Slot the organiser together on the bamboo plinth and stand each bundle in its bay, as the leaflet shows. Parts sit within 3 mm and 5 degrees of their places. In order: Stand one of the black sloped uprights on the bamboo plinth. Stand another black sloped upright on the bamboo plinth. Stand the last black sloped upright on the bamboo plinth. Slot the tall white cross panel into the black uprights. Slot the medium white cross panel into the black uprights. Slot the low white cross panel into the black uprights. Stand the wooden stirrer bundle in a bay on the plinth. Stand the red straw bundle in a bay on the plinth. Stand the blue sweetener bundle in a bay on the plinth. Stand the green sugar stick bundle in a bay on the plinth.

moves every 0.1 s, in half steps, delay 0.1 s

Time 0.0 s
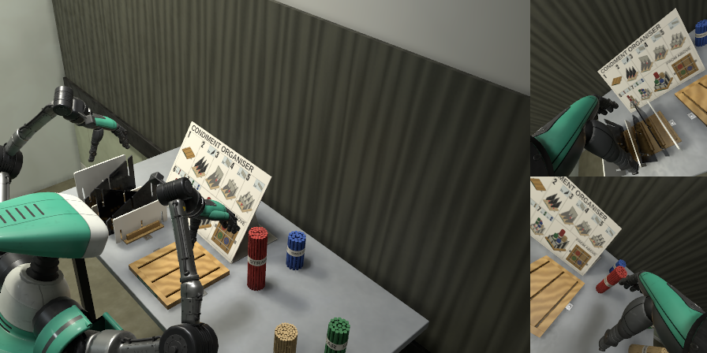C535 R473730513500600499572501569096t515488623i521606624m504606625r487607622l472604602e469735432 L393723599501600500428500430096t515512623i521394624m504394625r487393622l472396602e312733594

hold
R499494499 L499494499
R497482497e506496508 L497482497e509496505
R496470496501500499500e506488511 L495468493501500499500e513486506
R496460496e502474507 L495458493e509472502
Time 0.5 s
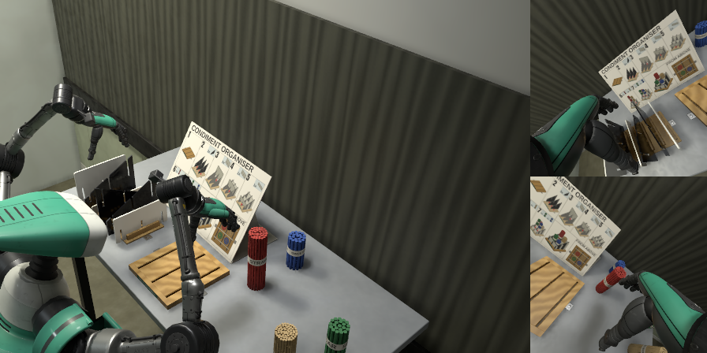C535 R473727513500600500572500569096t515488623i521606624m504606625r487607622l472604602e470734433 L392719598501600500428501431096t515512623i521394624m504394625r487393622l472396602e314731594

R496454496e499466507 L496454496503500500500e507464498
R497444497e496458510 L497444497e510458495
R499446499500500500500e496460510 L499446499500500500500e513458495
R500452500e494460503 L501454501e505458494
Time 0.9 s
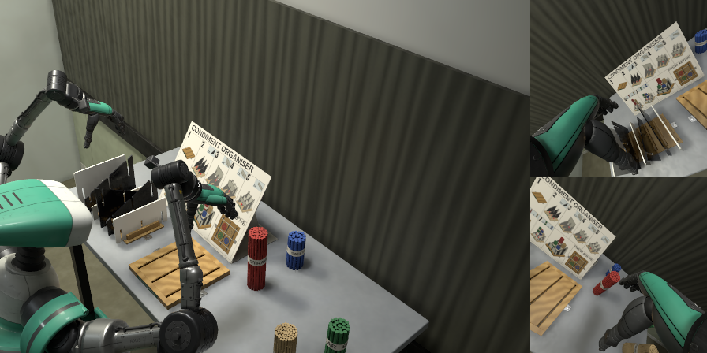C535 R472715512500600500572500569096t515488623i521606624m504606625r487607622l472604602e469725435 L391708597502600500428501430096t515512623i521394624m504394625r487393622l472396602e316722593

R500456500e493458499 L500456500e500456492
R500456500e491458498 L499454499e500458492
R500460500e491462498 L500458500e500462492
R500468500e494470497 L501468501e500468494
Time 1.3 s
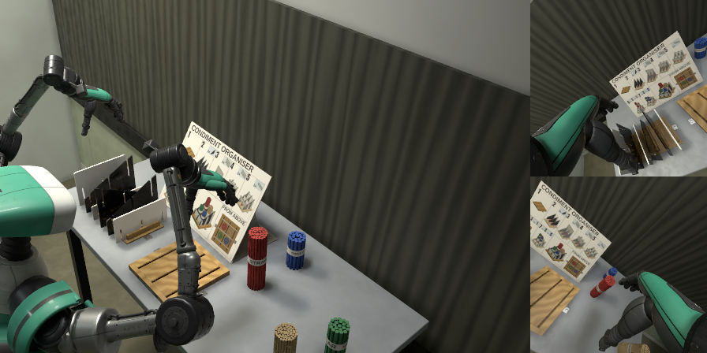C535 R472707512500600500572500569096t515488623i521606624m504606625r487607622l472604602e468718435 L391699597502600500428501431096t515512623i521394624m504394625r487393622l472396602e316715592

R501466501e494468500 L501466501e500466494
R501458501e493460499 L500458500e498460493
R500456500e492458500 L500456500e500458492
R500456500e492460500 L500456500e502458491
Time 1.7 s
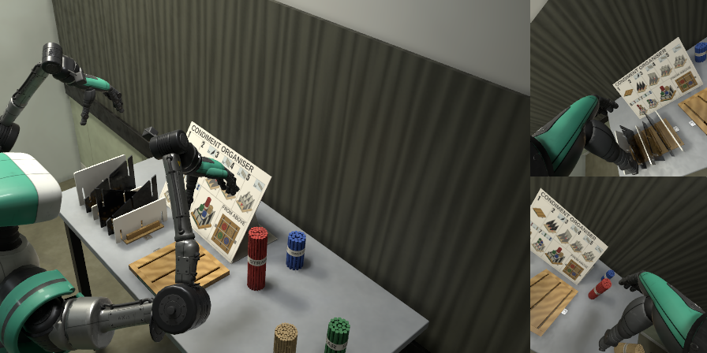C535 R473698512500600500572500569096t515488623i521606624m504606625r487607622l472604602e466710435 L391691598501600500428501431096t515512623i521394624m504394625r487393622l472396602e316707590

R501460501e492462500 L501460501e502460491
R501466501e493468502 L501464501e504466493
R501470501e494472503 L501470501e503472494
R501468501e495472506 L501468501e505472494
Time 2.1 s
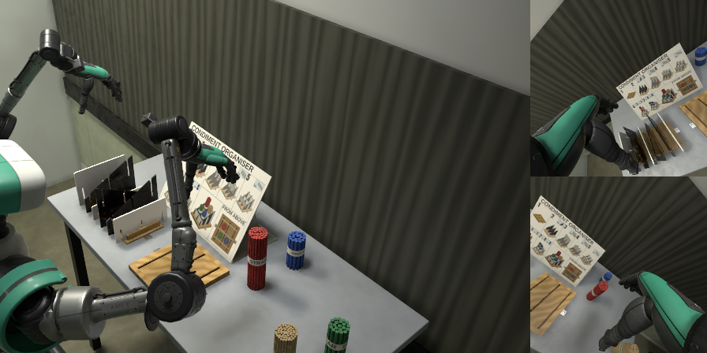C535 R473689512500600500572500569096t515488623i521606624m504606625r487607622l472604602e464701436 L392682598501600500428501430096t515512623i521394624m504394625r487393622l472396602e317697588

R500470500e495474506 L501470501e507474495
R501470501e495474506 L503470500e507472495
R500472503e494472503 L501470501e504472496
R501482501499500501500e497482506 L501480501e506482497
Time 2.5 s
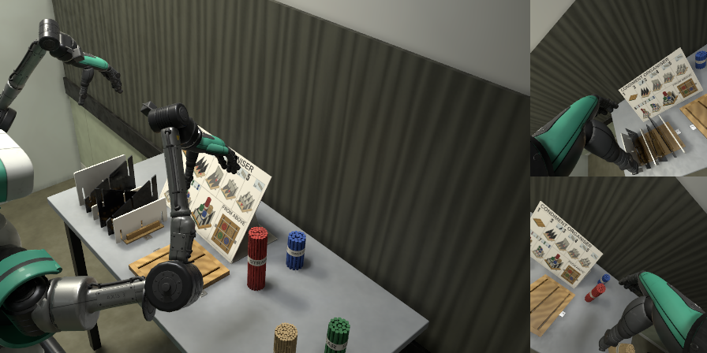C535 R473683513500600500572500569096t515488623i521606624m504606625r487607622l472604602e463695437 L392676598501600500428501430096t515512623i521394624m504394625r487393622l472396602e318691587

R501494501e501500511 L501494501500500503500e513500501
R503500503e502510513
Re500504506 L504498501500500500500
hold
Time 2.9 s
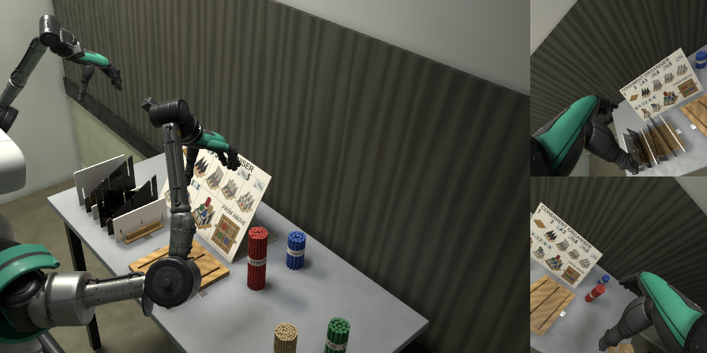C535 R474683513499600499572501569096t515488623i521606624m504606625r487607622l472604602e463696439 L393676599500600499428500430096t515512623i521394624m504394625r487393622l472396602e320692587

hold
R497498497
B502501499
B508504498
